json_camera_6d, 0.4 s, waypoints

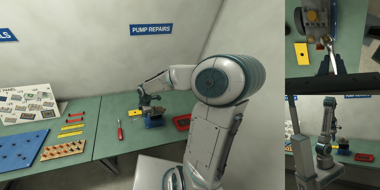R 18 137 664, 2 75 67, 28 64 -72, 16. Base. Head 11 43. Camera 724, 0 -73 -68
{"arm": {"position": [0.018, 0.137, 0.664], "rotation": [0.959, -0.201, 0.200, 0.283, 0.636, -0.718], "gripper": 0.016}, "base": [0.000, 0.000, 0.000], "head": [0.189, 0.751]}

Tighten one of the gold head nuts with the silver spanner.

{"arm": {"position": [0.012, 0.124, 0.678], "rotation": [1.000, -0.024, 0.017, 0.029, 0.681, -0.731], "gripper": 0.000}, "base": [0.000, 0.000, 0.000], "head": [0.187, 0.751]}
